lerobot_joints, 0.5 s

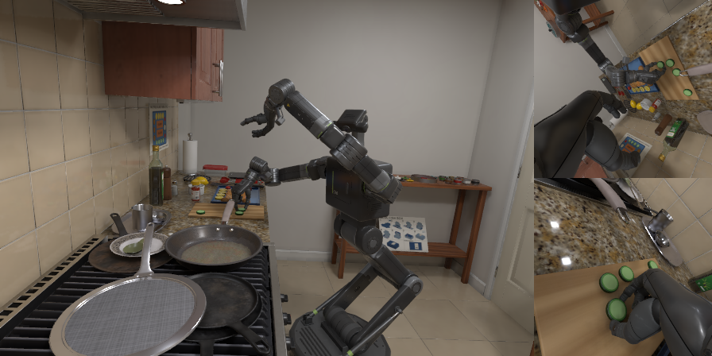R joints 65 49 -49 114 57 -83 34, 506 -193 937, 0 0 -100, 95 32 0, 21, tips 15 21 124, 16 70 125, 7 44 69, -10 40 61, -21 40 55. L joints 125 20 -74 55 133 -84 -133, 547 1 1325, 66 -63 -40, 74 46 49, 66, tips 15 -6 124, 24 -88 125, 6 -87 126, -10 -40 66, -22 -39 60. Torso joints 242. Base. Camera 959 1204 1417, -37 -90 -22, -93 37 6
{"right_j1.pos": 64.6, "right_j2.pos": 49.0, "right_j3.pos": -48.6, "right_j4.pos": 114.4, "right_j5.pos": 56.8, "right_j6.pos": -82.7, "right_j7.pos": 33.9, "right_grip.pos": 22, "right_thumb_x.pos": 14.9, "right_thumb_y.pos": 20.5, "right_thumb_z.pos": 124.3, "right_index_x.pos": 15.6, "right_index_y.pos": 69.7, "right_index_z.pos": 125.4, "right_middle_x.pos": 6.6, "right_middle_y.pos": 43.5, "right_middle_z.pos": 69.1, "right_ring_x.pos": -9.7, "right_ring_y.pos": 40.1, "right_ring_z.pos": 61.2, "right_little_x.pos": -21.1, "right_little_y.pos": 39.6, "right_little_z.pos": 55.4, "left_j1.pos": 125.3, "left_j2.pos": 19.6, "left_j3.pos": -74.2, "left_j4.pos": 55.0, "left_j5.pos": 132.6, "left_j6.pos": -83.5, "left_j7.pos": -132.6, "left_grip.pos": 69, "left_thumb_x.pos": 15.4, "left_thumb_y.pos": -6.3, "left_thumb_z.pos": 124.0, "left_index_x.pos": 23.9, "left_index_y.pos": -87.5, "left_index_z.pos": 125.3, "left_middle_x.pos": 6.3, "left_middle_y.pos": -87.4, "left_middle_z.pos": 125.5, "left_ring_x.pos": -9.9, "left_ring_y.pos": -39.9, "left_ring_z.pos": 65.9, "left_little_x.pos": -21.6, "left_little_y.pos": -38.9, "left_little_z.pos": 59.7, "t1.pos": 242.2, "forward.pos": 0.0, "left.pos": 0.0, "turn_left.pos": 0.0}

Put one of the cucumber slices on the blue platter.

{"right_j1.pos": 64.6, "right_j2.pos": 59.6, "right_j3.pos": -41.2, "right_j4.pos": 117.4, "right_j5.pos": 70.3, "right_j6.pos": -82.1, "right_j7.pos": 23.9, "right_grip.pos": 6, "right_thumb_x.pos": 15.8, "right_thumb_y.pos": 28.9, "right_thumb_z.pos": 122.8, "right_index_x.pos": 16.5, "right_index_y.pos": 62.0, "right_index_z.pos": 124.1, "right_middle_x.pos": 6.6, "right_middle_y.pos": 43.5, "right_middle_z.pos": 64.8, "right_ring_x.pos": -9.7, "right_ring_y.pos": 40.6, "right_ring_z.pos": 58.0, "right_little_x.pos": -21.3, "right_little_y.pos": 40.9, "right_little_z.pos": 52.4, "left_j1.pos": 125.4, "left_j2.pos": 19.6, "left_j3.pos": -74.2, "left_j4.pos": 55.2, "left_j5.pos": 132.6, "left_j6.pos": -83.4, "left_j7.pos": -132.4, "left_grip.pos": 69, "left_thumb_x.pos": 15.4, "left_thumb_y.pos": -6.3, "left_thumb_z.pos": 123.9, "left_index_x.pos": 23.9, "left_index_y.pos": -87.5, "left_index_z.pos": 125.2, "left_middle_x.pos": 6.3, "left_middle_y.pos": -87.6, "left_middle_z.pos": 125.6, "left_ring_x.pos": -9.9, "left_ring_y.pos": -39.9, "left_ring_z.pos": 65.9, "left_little_x.pos": -21.4, "left_little_y.pos": -38.9, "left_little_z.pos": 59.7, "t1.pos": 242.1, "forward.pos": -0.3, "left.pos": -0.1, "turn_left.pos": 0.0}
